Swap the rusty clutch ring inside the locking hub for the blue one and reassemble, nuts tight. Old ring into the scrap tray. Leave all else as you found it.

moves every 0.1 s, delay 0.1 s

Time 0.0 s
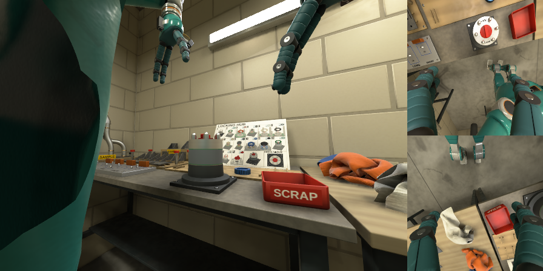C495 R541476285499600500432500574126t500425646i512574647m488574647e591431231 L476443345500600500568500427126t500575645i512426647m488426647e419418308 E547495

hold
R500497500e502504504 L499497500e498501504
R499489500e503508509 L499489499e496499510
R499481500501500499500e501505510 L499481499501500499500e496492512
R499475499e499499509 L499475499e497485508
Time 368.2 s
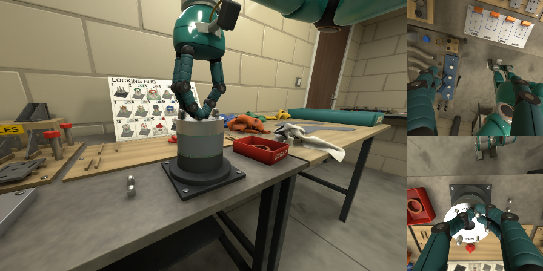C514 R498505314500600500409500458001t500491646i512508646m488510646e569452334 L383439208500600500577500564126t500575645i512426647m488426647e413415148 E460515

R498499499500558501500
R498499499500558501500
R497500499500558501500
R497500500500558501500
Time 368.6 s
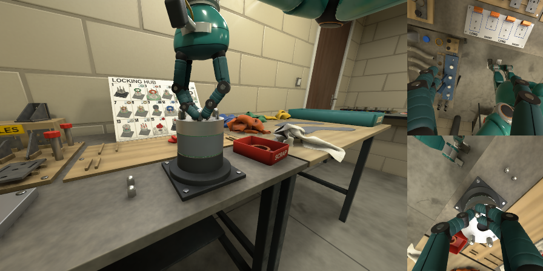C514 R498505314501600500409501542001t500491646i512508646m488510646e569450334 L383439208500600500577500564126t500575645i512426647m488426647e413415148 E460515

R497499500500557501500
R497499501500557500500e499492500
R497500501500558500500
R498499501501558500500
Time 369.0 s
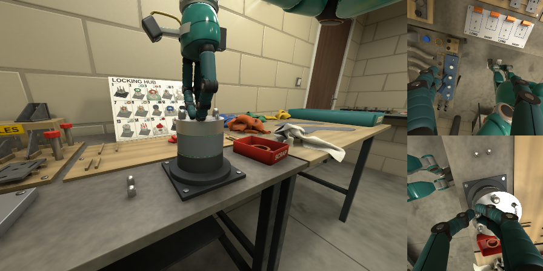C514 R498505313500600499473501596001t500491646i512508646m488510646e569448334 L383439208500600500577500564126t500575645i512426647m488426647e413415148 E460515

R498499502501558500500
R498500502500554500500
R499500502500533500500
R500499501501512500500
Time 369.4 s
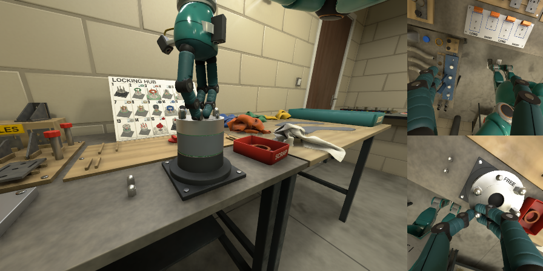C514 R497505313500600499555500583000t500491646i512508646m488510646e568447333 L383439208500600500577500564126t500575645i512426647m488426647e413415148 E460515

hold
hold
R500500501500500500500t500509496i500495498m500495498
R500500501500501500500t500503499i500498499m500498499
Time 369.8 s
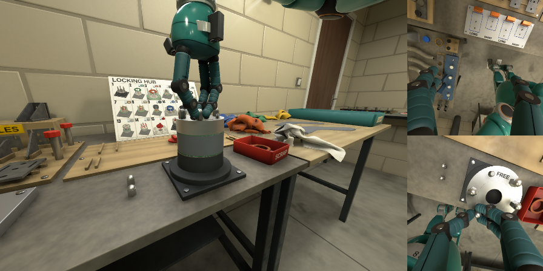C514 R497505313500600500564500577001t500491646i512508646m488510646e568447333 L383439208500600500577500564126t500575645i512426647m488426647e413415148 E460515

R501499501500500500500t500499500i500501500m500501500
R501499502500494500500t500498500i500502500m500502500
R501499501500474500500t500497500i500504500m500503500
R501499500500454500500t500497499i500505500m500505500e501501500
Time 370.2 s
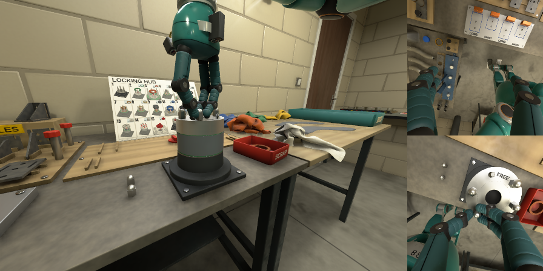C514 R497504314500600500558500582005t500488647i512509647m488511646e569447333 L383439208500600500577500564126t500575645i512426647m488426647e413415148 E460515

R501499500500445500500t500493499i500507500m500508500
R501500500500443500500t500493499i500505500
R501501500500442499500t500495499m500502500
R501500500500442499500t500499500m500499500e500502501
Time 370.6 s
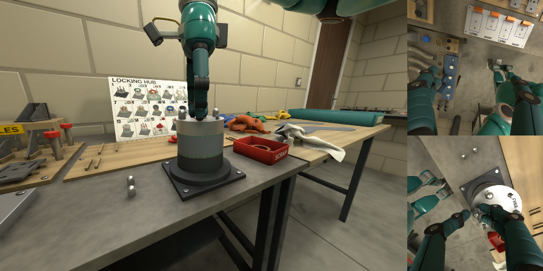C514 R497505314500600500479500598018t500482646i512516647m488519646e569449334 L383439208500600500577500564126t500575645i512426647m488426647e413415148 E460515

R501500501500442500500t500501500
R501499501500442500500
R501500501500443500500t500501500
R500500501500443500500e500501500
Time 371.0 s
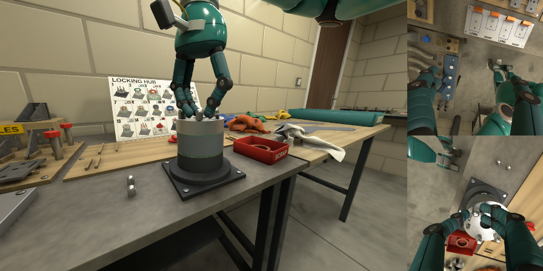C514 R498504314500600500411500546018t500482645i512516647m488517646e569450334 L383439208500600500577500564126t500575645i512426647m488426647e413415148 E460515

R499500501500442499500
R499500501500442499500
R500500501500443500500
R500500501500443500500
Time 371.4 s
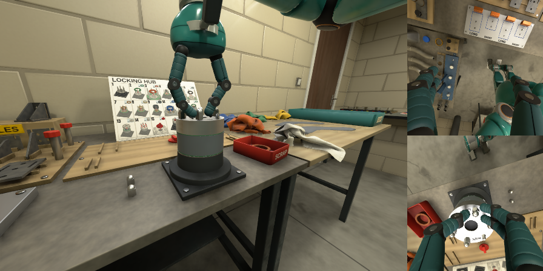C514 R498504314500600500408500462017t500482645i512516647m488517646e569451334 L383439208500600500577500564126t500575645i512426647m488426647e413415148 E460515

R499500501500442500500e499503501
R499500500500442500500
R499500500500443500500
R499500500500442500500
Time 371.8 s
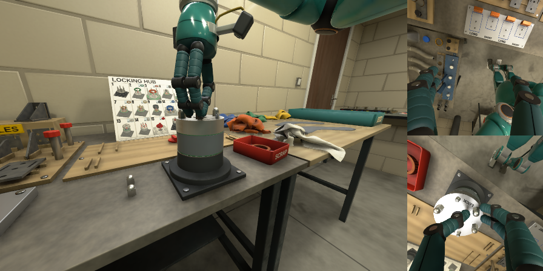C514 R497504315500600500470500405017t500482645i512516647m488517646e569453335 L383439208500600500577500564126t500575645i512426647m488426647e413415148 E460515

R499500500500442499500e498504502
R499500500501442500500
R499500499500443500500
R499500499500443500500e498505501
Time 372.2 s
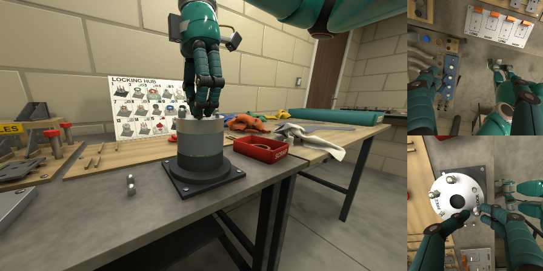C514 R497504315500600500554500416017t500482645i512516647m488517646e568455336 L383438208500600500577500564126t500575645i512426647m488426647e413415149 E460515

R499501500500442500500
R499502500500446500500t500504500i500496500m500497500
R499502499500467500500t500505500i500495500m500496500
R500500500501488500500i500495500
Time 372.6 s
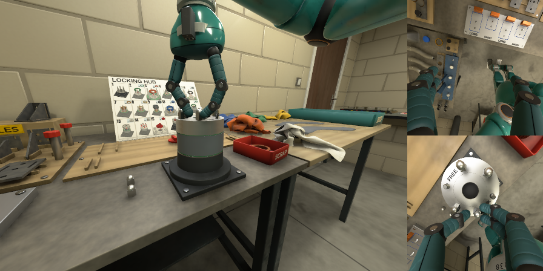C514 R496505314500600499598500480014t500484645i512515647m488516646e567459336 L383439208500600500577500564126t500575645i512426647m488426647e413415148 E460515

Rt500505500i500495500m500496500
Rt500505500i500495500m500496500
Rt500505500i500495500m500496500
Rt500501500i500494500m500501500
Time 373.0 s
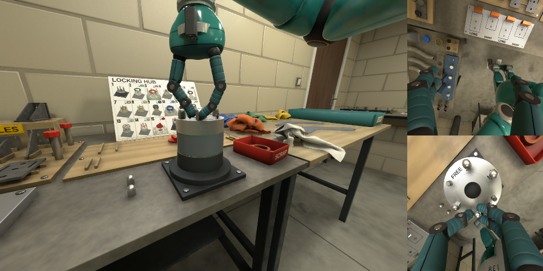C514 R497505314500600500599500484004t500489646i512509647m488512647e566459336 L383439208500600500577500564126t500575645i512426647m488426647e413415148 E460515

Rt500502499i500498499m500499499
Rt500506497i500496497m500496498
Rt500509496i500494497m500492498
R500500500500504500500t500507497i500495498m500494498
R500500500500525500500e502494499
R501500501500546500500
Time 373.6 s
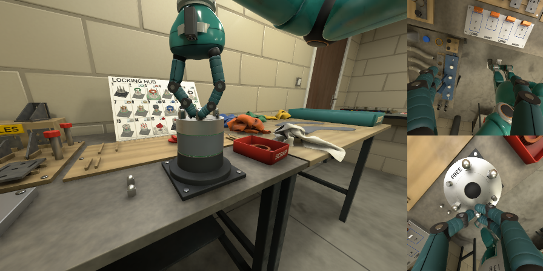C514 R497505314500600500598500482001t500491645i512507646m488511646e567459336 L383439208500600500577500564126t500575645i512426647m488426647e413415148 E460515

R501500501500555500500t500507497
R501500500500557500500t500508497i500496498m500495498
R501500500500558501500t500509496i500495498m500494498
R501500500500558501500e504493498
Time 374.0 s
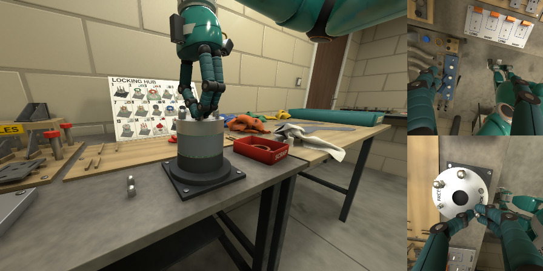C514 R497505315500600500558500419001t500491645i512507646m488511646e567457336 L383439208500600500577500564126t500575645i512426647m488426647e413415148 E460515

R501500499499557500500i500494498m500493498
R500500499499557500500t500509496
R500500499500558501500
R500500499500558501500e502494498
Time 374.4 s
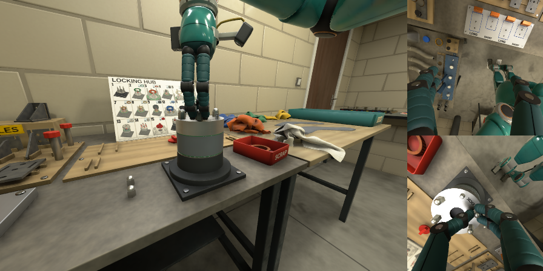C514 R498505315500600500475500403001t500491645i512507646m488510646e568455335 L383439208500600500577500564126t500575645i512426647m488426647e413415148 E460515

R500500499500558500500
R499500499500558500500
R499500499500557500500
R499500499500558501500e501493498
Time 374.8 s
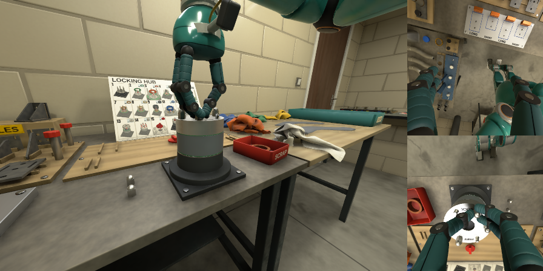C514 R498505314501600500410500457001t500491645i512507646m488510646e569452334 L383439208500600500577500564126t500575645i512426647m488426647e413415148 E460515

R499500499500558501500
R498500499500557500500
R498500500500558500500
R498500500500558500500
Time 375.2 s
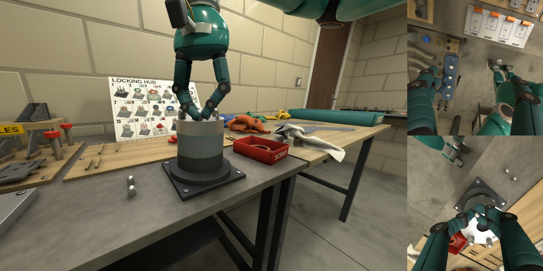C514 R498505314500600500409500541001t500491645i512507646m488510646e569451334 L383439208500600500577500564126t500575645i512426647m488426647e413415148 E460515

R498500500501558500500
R498500500501558500500e498492499
R498500501500557501500
R498500501500557501500
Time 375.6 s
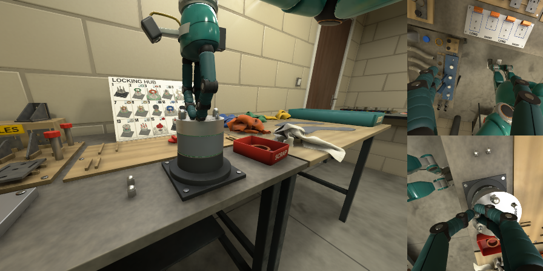C514 R498505313501600500474500596001t500490645i512507646m488510646e569449334 L383439208500600500577500564126t500575645i512426647m488426647e413415148 E460515

R498500501500558500500
R499500501500554500500
R499500501500534500500
hold
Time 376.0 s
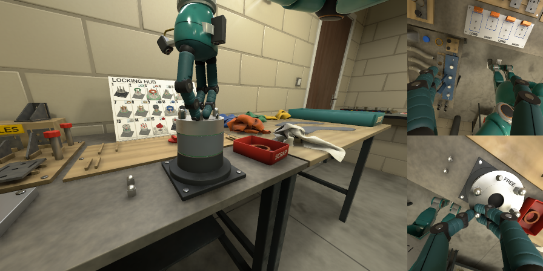C514 R497505313500600500555500584001t500491645i512507646m488510646e568447333 L383439208500600500577500564126t500575645i512426647m488426647e413415148 E460515

hold
hold
R500500500500501500500t500505498i500498499m500497499
R500499501500502500500t500499500i500499500m500499500
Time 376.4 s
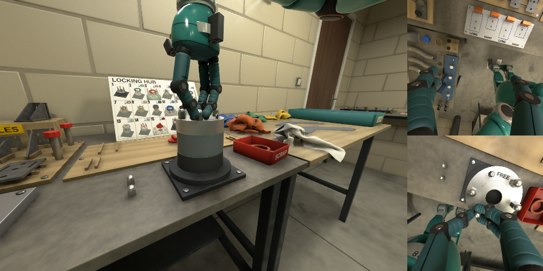C514 R497505313500600500563500577001t500491645i512507646m488510646e568447333 L383439208500600500577500564126t500575645i512426647m488426647e413415148 E460515

R501499501500500500500t500498500i500502500m500501500
R501499501500495500500t500497500i500503500m500503500
R501499500500475500500t500497500i500504500m500504500
R501498499500454500500t500493500i500510500m500508500e501501501
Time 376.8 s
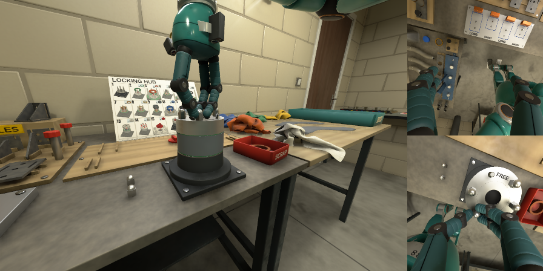C514 R497505314500600500558500582006t500487646i512509647m488512647e569447333 L383439208500600500577500564126t500575645i512426647m488426647e413415148 E460515

R501499500500444500500m500507500
R501500500500442500500t500496500m500504500
R501501500500443500500e499501500
R501500500500443500500
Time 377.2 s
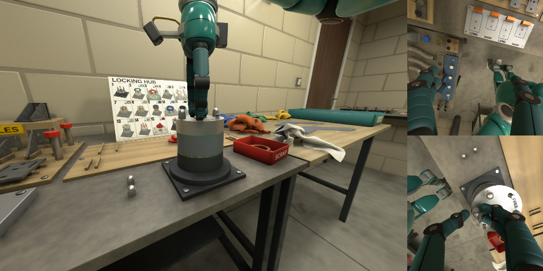C514 R497504314500600500479500598019t500481646i512517647m488518647e569449334 L383439208500600500577500564126t500575645i512426647m488426647e413415148 E460515

R501499501500442500500
R501500501500442500500
R500501501500443499500
R500500501500443499500
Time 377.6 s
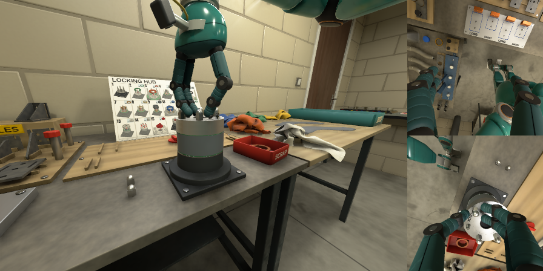C514 R498504314500600500412500547020t500481646i512518647m488518647e569450334 L383439208500600500577500564126t500575645i512426647m488426647e413415148 E460515

R500500501500442500500e500501500
R500500501500443500500
R500499501500443500500
R499500501500442500500
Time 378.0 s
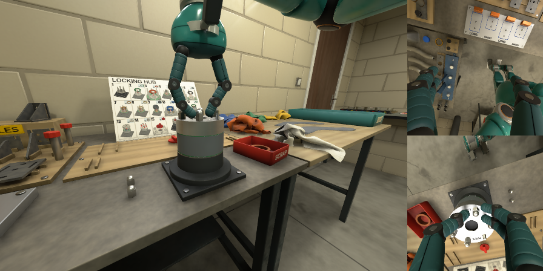C514 R498504314500600500407500463020t500481646i512518647m488518647e569452334 L383439208500600500577500564126t500575645i512426647m488426647e413415148 E460515

R499500501500442500500
R499500501500443500500e499503501
R499500500500443500500
R499500500501442500500
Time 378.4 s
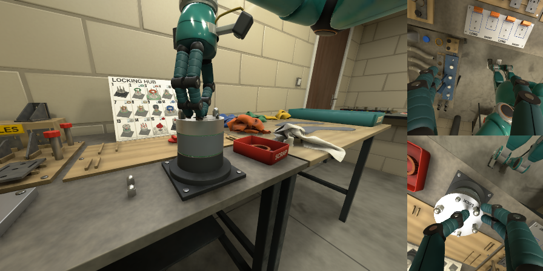C514 R497504315500600500469500405020t500481646i512518647m488518647e569454335 L383439208500600500577500564126t500575645i512426647m488426647e413415148 E460515

R499501499501442500500
R498501497500443500500e496503501
R498501496500443499500
R499501496500446500500t500505500i500496500m500496500
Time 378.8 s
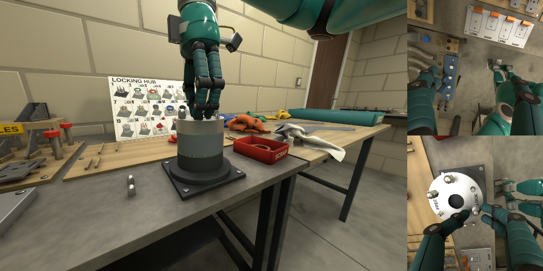C514 R497504314500600500553500415020t500481646i512518647m488518647e567456336 L383439208500600500577500564126t500575645i512426647m488426647e413415148 E460515

R500501497500467500500t500506500i500495500m500495500
R500501499500489500500t500506500i500495500m500495500
R500500500500498500500t500506500i500495500m500495500
Rt500503500i500495500m500495500
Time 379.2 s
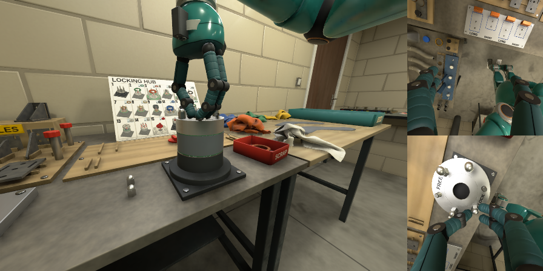C514 R497505313500600500582500443010t500487646i512514647m488514647e566458336 L383439208500600500577500564126t500575645i512426647m488426647e413415148 E460515

Rt500500499i500498500m500495500
Rt500500499i500500499m500495500
Ri500500499m500495500
Rt500505499i500496499m500498499
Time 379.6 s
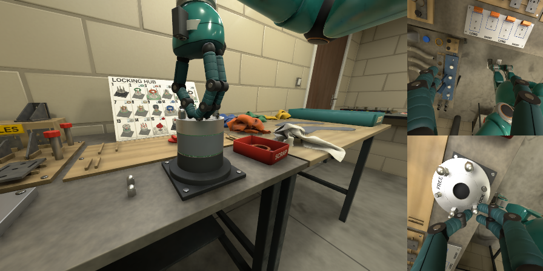C514 R497505313500600500582500443007t500486646i512513647m488508647e566458336 L383439208500600500577500564126t500575645i512426647m488426647e413415148 E460515

Rt500512495i500490497m500493496
R500500500500504500500t500513494i500489496m500493496
R499500501500524500500
R499500501500545500500t500512495i500488496m500496499
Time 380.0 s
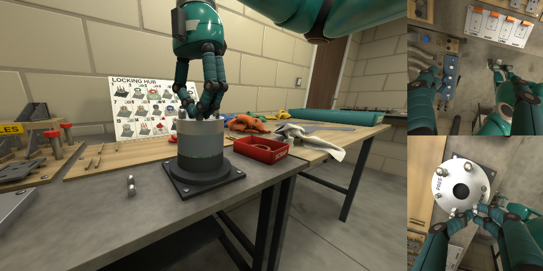C514 R496505313500600500578500437000t500489645i512512647m488502644e566458336 L383439208500600500577500564126t500575645i512426647m488426647e413415148 E460515

R499500502500555500500t500514494i500486495m500496499e501493499
R500500502500557500500t500512495i500488495m500498499
R500499502500557500500t500510496i500489496m500500499
R500500501500557500500t500509496m500501500
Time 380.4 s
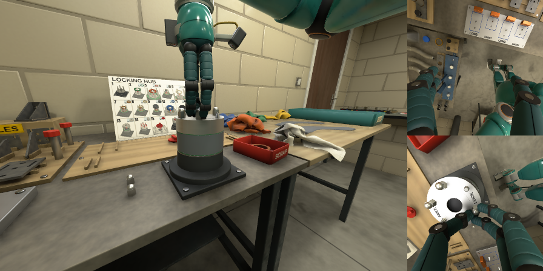C514 R496504314500600500507500400000t500490645i512512647m488500643e566455336 L383439208500600500577500564126t500575645i512426647m488426647e413415149 E460515

R500500501500557501500t500511495i500488495m500499500
R501500501500557501500t500510496i500490496m500500501e505494498
R501500501500557500500t500512494i500488495m500498499
R501500501500557500500t500514493i500486494m500497498
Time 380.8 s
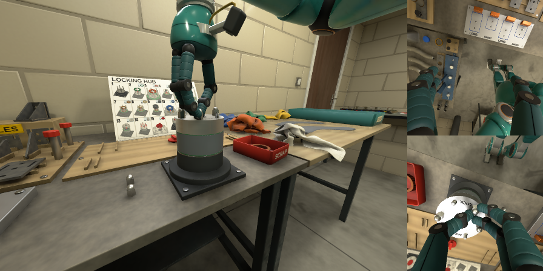C514 R496505315500600500429500430000t500489645i512511647m488500644e567454335 L383438208500600500577500564126t500575645i512426647m488426647e413415148 E460515

R501500500500557500500t500516492i500485493m500496497e502493498
R501500500500557501500t500518491i500483493m500495497
R501499500500557501500t500520490i500482492m500494497
R501499499500557501500
